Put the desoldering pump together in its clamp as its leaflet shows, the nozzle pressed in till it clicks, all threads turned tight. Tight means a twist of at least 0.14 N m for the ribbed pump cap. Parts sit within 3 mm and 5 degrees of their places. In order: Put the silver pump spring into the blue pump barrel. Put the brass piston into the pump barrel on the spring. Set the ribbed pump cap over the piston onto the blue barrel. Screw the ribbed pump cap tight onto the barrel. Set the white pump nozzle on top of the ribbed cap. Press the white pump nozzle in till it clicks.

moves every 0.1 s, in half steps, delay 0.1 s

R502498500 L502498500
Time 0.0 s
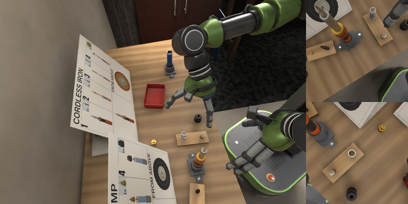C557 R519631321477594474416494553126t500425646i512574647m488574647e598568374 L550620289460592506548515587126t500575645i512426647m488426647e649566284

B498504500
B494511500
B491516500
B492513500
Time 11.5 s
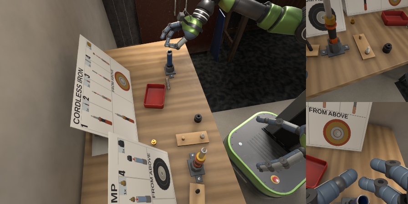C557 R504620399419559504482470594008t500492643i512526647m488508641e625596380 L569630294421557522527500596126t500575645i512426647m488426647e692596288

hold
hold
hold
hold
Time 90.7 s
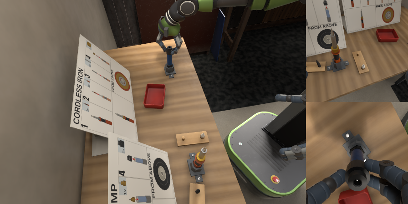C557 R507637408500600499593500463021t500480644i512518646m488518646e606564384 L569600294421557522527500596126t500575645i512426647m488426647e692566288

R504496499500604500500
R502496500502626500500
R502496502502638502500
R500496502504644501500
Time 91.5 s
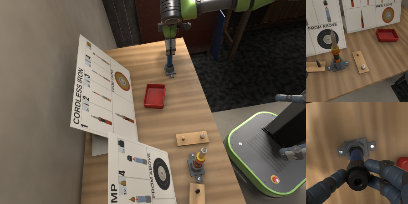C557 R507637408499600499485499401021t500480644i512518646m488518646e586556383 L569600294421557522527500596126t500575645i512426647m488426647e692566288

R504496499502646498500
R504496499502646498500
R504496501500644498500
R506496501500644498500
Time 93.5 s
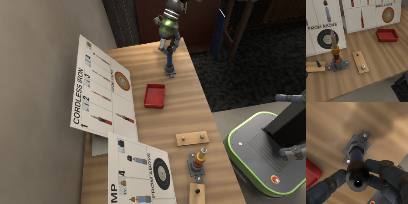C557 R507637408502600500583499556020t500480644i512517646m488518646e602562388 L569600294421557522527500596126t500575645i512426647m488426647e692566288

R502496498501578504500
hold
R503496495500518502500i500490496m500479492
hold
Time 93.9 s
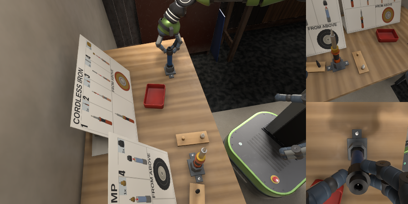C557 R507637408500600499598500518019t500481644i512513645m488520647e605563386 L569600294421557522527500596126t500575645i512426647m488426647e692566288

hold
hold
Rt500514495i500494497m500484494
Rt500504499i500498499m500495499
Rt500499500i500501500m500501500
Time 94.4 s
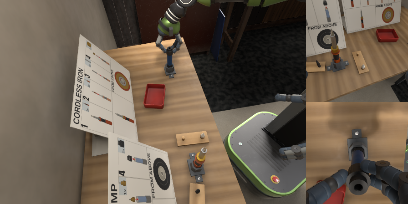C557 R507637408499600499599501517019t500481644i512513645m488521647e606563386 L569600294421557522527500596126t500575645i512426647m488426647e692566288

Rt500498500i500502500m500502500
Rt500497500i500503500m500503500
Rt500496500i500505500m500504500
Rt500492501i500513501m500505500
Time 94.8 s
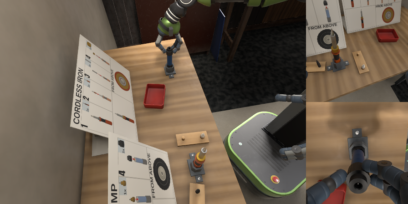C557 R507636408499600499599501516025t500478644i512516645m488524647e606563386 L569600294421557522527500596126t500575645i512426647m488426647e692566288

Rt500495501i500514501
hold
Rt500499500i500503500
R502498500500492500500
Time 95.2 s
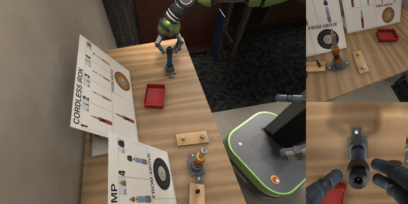C557 R507637407500600499599500516040t500472645i512529646m488528647e606563386 L569600294421557522527500596126t500575645i512426647m488426647e692566288

R504498499500468500500
R504498499500438500500
R504498499500408500500
R502496498500386500500
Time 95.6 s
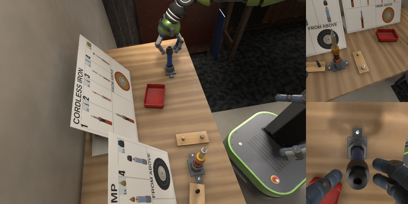C557 R507637408500600500594500535040t500471645i512529646m488528647e603562388 L570600294421557522527500596126t500575645i512426647m488426647e692566288

R502496498500376500500
R500494498498370502500
R502494498498370502500
R502494498498372500500
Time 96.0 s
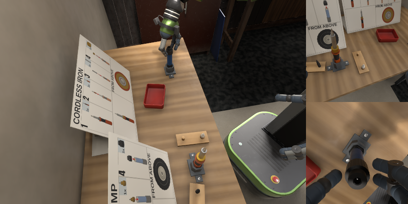C557 R508637408501600501551499586040t500471645i512529646m488528647e593559393 L569600294421557522527500596126t500575645i512426647m488426647e692566288

R504494497498380500500
R504490497498396498500
R504472497498430498500
R505454495498462500500
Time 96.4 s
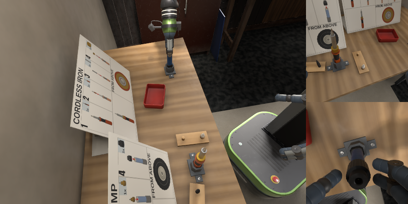C557 R508636407500600501496499600040t500471645i512529646m488528647e584554396 L569600294421557522527500596126t500575645i512426647m488426647e692566288

R513444478499480506500
R526446456498482512500
R540462429497478521500
R549480408494472527500
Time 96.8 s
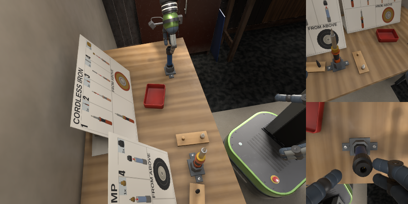C557 R509629405497600500478500597040t500471645i512529646m488528647e586555394 L569600294421557522527500596126t500575645i512426647m488426647e692566288

R553500397493470531500
R552512391491468534500
R552524391491466534500
R552530391491466534500
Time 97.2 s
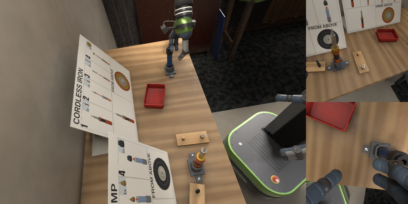C557 R516628390482598495463498593040t500471645i512529646m488528647e602562386 L570600294421557522527500596126t500575645i512426647m488426647e692566288

R551536391491466534500
R551540393491468536500
R551542393489468536500
R551544393489466534500
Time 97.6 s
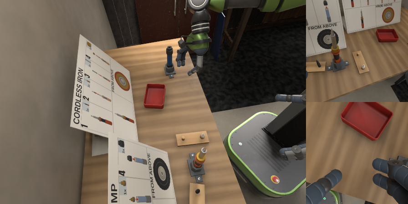C557 R523633372466593485447494584040t500471645i512529646m488528647e617565381 L569600294421557522527500596126t500575645i512426647m488426647e692566288

R549544394489466534500
R549546394489466534500
R549548394489466534500
R549548394491466534500
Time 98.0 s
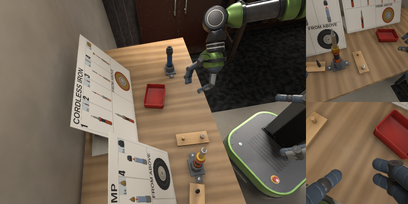C557 R530640355453584473434487574040t500471645i512529646m488528647e627566379 L570600294421557522527500596126t500575645i512426647m488426647e692566288

R549546394491466536500
R549546396491468534500
R546544402491468534500
R543542411490472530500
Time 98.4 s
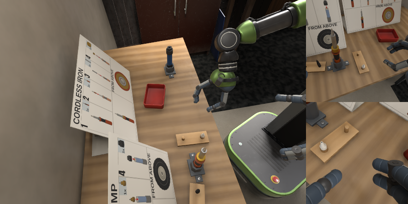C557 R538648337445573459425477562040t500471645i512529646m488528647e633566380 L570600294421557522527500596126t500575645i512426647m488426647e692566288

R537534426492476526500
R528526441495480519500
R517514465
R510506482
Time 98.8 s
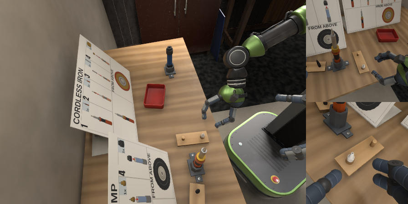C557 R544654324441562448421468552040t500471645i512529646m488528647e632566381 L570600294421557522527500596126t500575645i512426647m488426647e692566288

R505502493498498502500
hold
hold
hold
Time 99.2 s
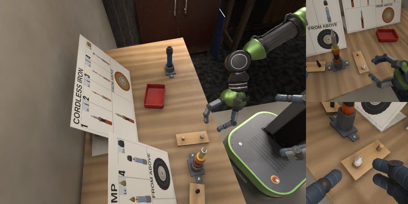C557 R545655322441560446420467550040t500471645i512529646m488528647e632566381 L570600294421557522527500596126t500575645i512426647m488426647e692566288

hold
R502498502
R500498502
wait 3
R489510492t500504500i500496500m500494499
R477522481
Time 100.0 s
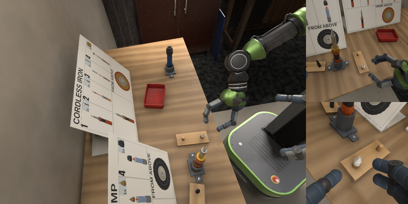C557 R544655322441560446420467550040t500471645i512529646m488528647e631566381 L570600294421557522527500596126t500575645i512426647m488426647e692566288

R465532471t500504500i500496500
R463538467t500503500i500496500m500497500
R463536469t500501500i500499500m500499500
R470532472t500505499i500497500m500497500
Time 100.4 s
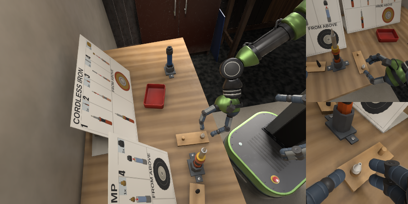C557 R538661317441560446420467550030t500476645i512523646m488522646e620566377 L569600294421557522527500596126t500575645i512426647m488426647e692566288

R481520481t500501500i500500501m500499500
Rt500503499i500497499m500497499
Rt500500501i500499500m500499500
Rt500499501m500501501
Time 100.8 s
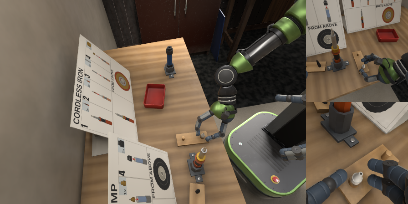C557 R536663314441560446420467550025t500479645i512522646m488520646e614565375 L569600294421557522527500596126t500575645i512426647m488426647e692566288

hold
hold
Rt500504501m500497501
Rt500507498m500493498
Rt500508498
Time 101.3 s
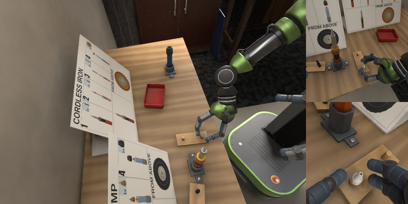C557 R536663314441560446420467550026t500478646i512522646m488521647e614565375 L570600294421557522527500596126t500575645i512426647m488426647e692566288

Rt500508498m500493498
Rt500506499m500493498
Rt500506499m500494498
Rt500507498m500494497
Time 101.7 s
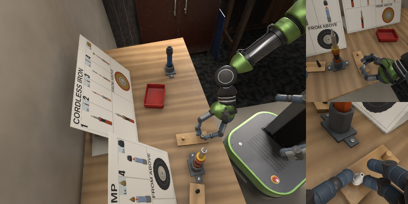C557 R536663314441560446420467550013t500488644i512522646m488513645e614565375 L570600294421557522527500596126t500575645i512426647m488426647e692566288

Rm500494498
hold
Rm500493497
hold
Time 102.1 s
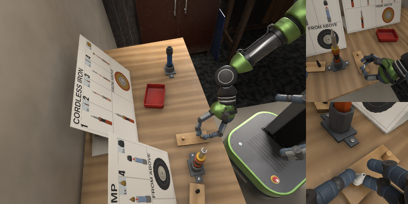C557 R536663314441560446420467550011t500490644i512522646m488514645e614565375 L570600294421557522527500596126t500575645i512426647m488426647e692566288

hold
R500476502
R498454510500502500500
R488442540500510500500
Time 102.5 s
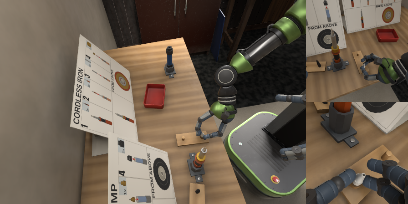C557 R535663314441560446420467550011t500490644i512522646m488513645e615565375 L570600294421557522527500596126t500575645i512426647m488426647e692566288

R476442572500518500500
R465446602500526500500
R457448622500532500500
R453450630500534500500
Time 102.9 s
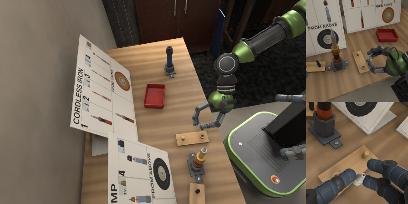C557 R531653326436561452425467558011t500490644i512522646m488513645e625566379 L570599294421557522527500596126t500575645i512426647m488426647e692566288

R453452632500536502500
R451452633500536502500
R453452634500536502500
R451450635500536500500
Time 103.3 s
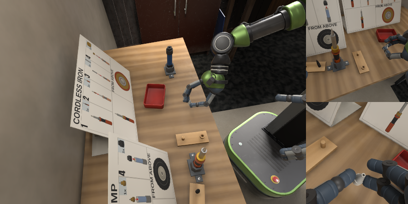C557 R524646344429560463436467569011t500490644i512522646m488513645e628566379 L570600294421557522527500596126t500575645i512426647m488426647e692566288

R453452634502536500500
R453452634502536500500
R453452634502536500500
R451450635500536502500
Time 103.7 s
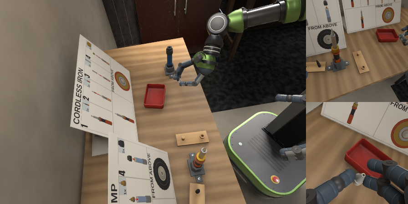C557 R516639366424561477450467580011t500490644i512522646m488513645e628566379 L570600294421557522527500596126t500575645i512426647m488426647e692566288

R453452634500534500500
R457454630500534500500
R460458623500532500500
R467466604500528500500
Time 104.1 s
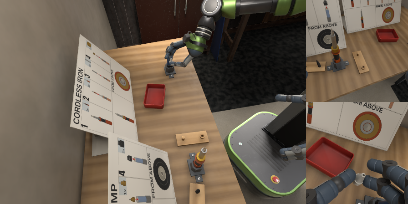C557 R507631387421561492466467588011t500490644i512522646m488513645e624566381 L570600294421557522527500596126t500575645i512426647m488426647e692566288

R474472583502522502500
R485482551
hold
hold
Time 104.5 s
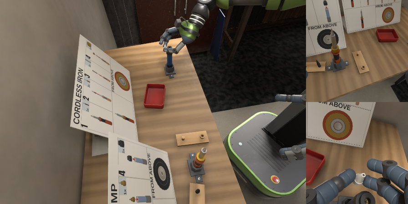C557 R502627402420560502478467592011t500490644i512522646m488513645e619566383 L569600294421557522527500596126t500575645i512426647m488426647e692566288

R500496502500502500500
hold
R502498500
R504498501
R511500504502500500500
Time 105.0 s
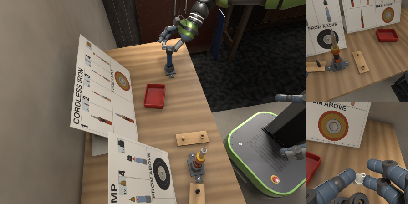C557 R502626403420560504479467592011t500490644i512522646m488513645e619566383 L570600294421557522527500596126t500575645i512426647m488426647e692566288

R517500508504500499500
R522500511508500499500
R524498513508500499500
R524498513508500499500
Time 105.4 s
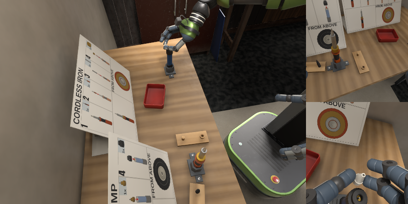C557 R504627404421561505479464591011t500490644i512522646m488513645e621566382 L569600294421557522527500596126t500575645i512426647m488426647e692566288

R522500511508500499500
R518500510
R513500506504500499500
R509502505
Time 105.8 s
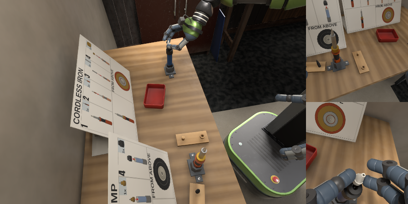C557 R507627406421561507479461590011t500490644i512522646m488513645e623566381 L570600294421557522527500596126t500575645i512426647m488426647e692566288

R504504501
R502508502
R502510500
R502510500
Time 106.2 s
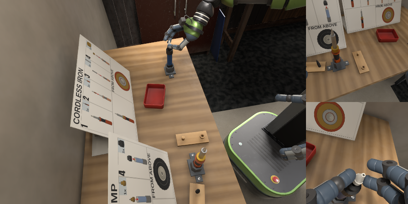C557 R507628407421561508478461589011t500490644i512522646m488513645e623566381 L569600294421557522527500596126t500575645i512426647m488426647e692566288

R502510500
hold
hold
hold
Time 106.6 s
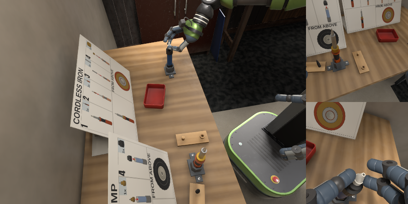C557 R507629407421561508478461589011t500490644i512522646m488513645e623566382 L569600294421557522527500596126t500575645i512426647m488426647e692566288

hold
Rt500503499m500495498
Rt500501499m500498499
Rt500499500i500501500m500501500
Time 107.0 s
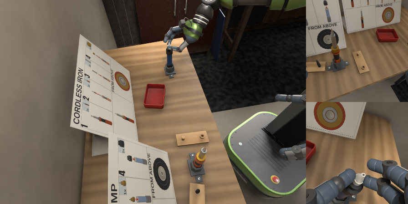C557 R507630407421561508478461589011t500490644i512522646m488514645e622566382 L569600294421557522527500596126t500575645i512426647m488426647e692566288

Rt500498500i500503500m500502500
Rt500497500i500504500m500503500
Rt500496500i500505500m500504500
Rt500483501i500512500m500513501
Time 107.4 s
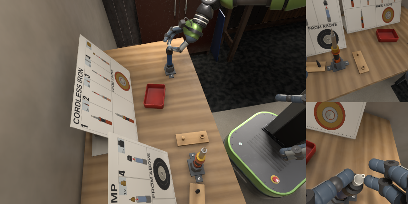C557 R507630407421561508478461589016t500487644i512525646m488516645e622566382 L570600294421557522527500596126t500575645i512426647m488426647e692566288

Rt500475501i500519500m500521501
Rt500478501i500515500m500518501
Ri500507500m500512501
Ri500499500
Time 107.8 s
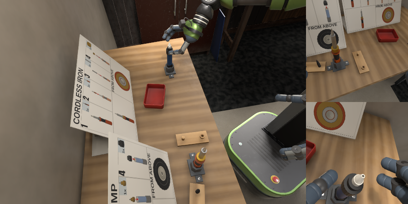C557 R507630407421561508478461589060t500462645i512542647m488536646e622566382 L569600294421557522527500596126t500575645i512426647m488426647e692566288

hold
Rt500499500
R504498499497506494500m500501500
R502498500492512489500
R502496500487520484500
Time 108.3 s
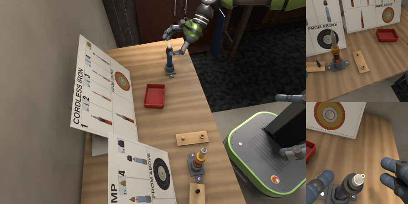C557 R507630407422562508479461590061t500460645i512539647m488538647e622566382 L569600294421557522527500596126t500575645i512426647m488426647e692566288

R500496500485526478500
R500496500482530474500
R500496500482532472500
R500498500479534471500
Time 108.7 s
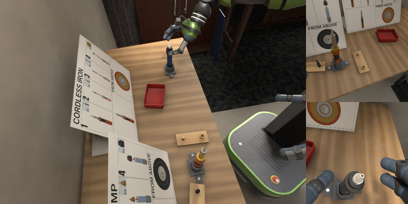C557 R507630407432572513488471595062t500460645i512539647m488539647e620566382 L570600294421557522527500596126t500575645i512426647m488426647e692566288

R500496500479536471500
R500498500479536471500
R500498500479536471500
R498498502479534471500
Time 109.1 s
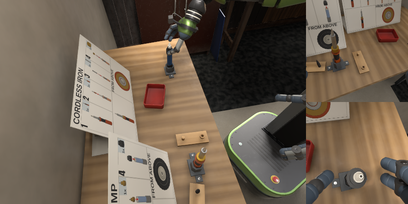C557 R507630407445582516501482598062t500460645i512539647m488539647e617565383 L569600294421557522527500596126t500575645i512426647m488426647e692566288

R498496502479534471500
R498496502479534469500
R500498502479534469500
R500496502479536471500
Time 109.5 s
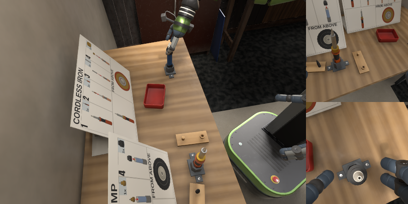C557 R507630407463592515518491598062t500460645i512539647m488539647e611564386 L569600294421557522527500596126t500575645i512426647m488426647e692566288

R500498502479536471500
R500498502479536471500
R498500502479534471500
R500508502479534471500
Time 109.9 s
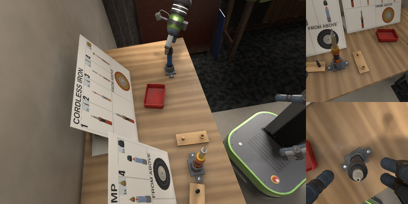C557 R507630408481598510536497593062t500460645i512539647m488539647e604563388 L569600294421557522527500596126t500575645i512426647m488426647e692566288

R500518502482532472500
R500544502487524480500
R502568502492514487500
R504578499
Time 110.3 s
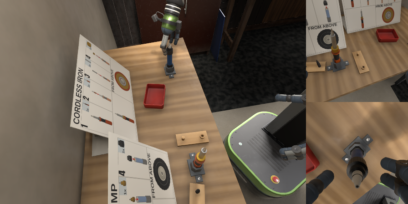C557 R507633408498600502551500586062t500460645i512539647m488539647e597560391 L569600294421557522527500596126t500575645i512426647m488426647e692566288

R502570500
R504546499
R502524500
hold
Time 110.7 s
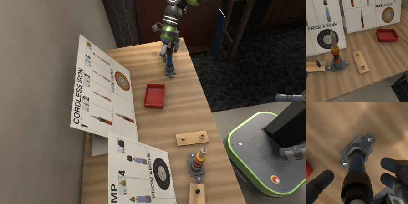C557 R507645408501600500553500584062t500460645i512539647m488539647e592558393 L569600294421557522527500596126t500575645i512426647m488426647e692566288

hold
hold
hold
R504508499
R504516497
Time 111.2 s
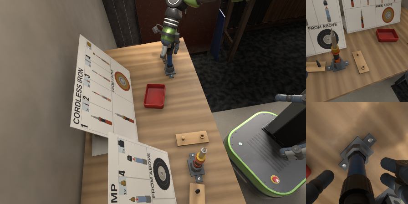C557 R507646408501600500553500585062t500460645i512539647m488539647e591558394 L570600294421557522527500596126t500575645i512426647m488426647e692566288

R504524497
R504524497
R504526499
R504526499
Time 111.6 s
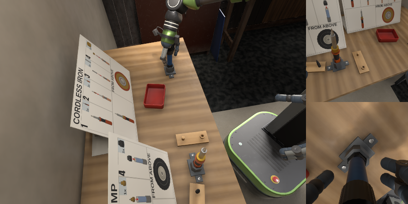C557 R507650408500600500553500585062t500460645i512539647m488539647e589557394 L569600294421557522527500596126t500575645i512426647m488426647e692566288

R506530499
R508536499
R508536499
R510532499
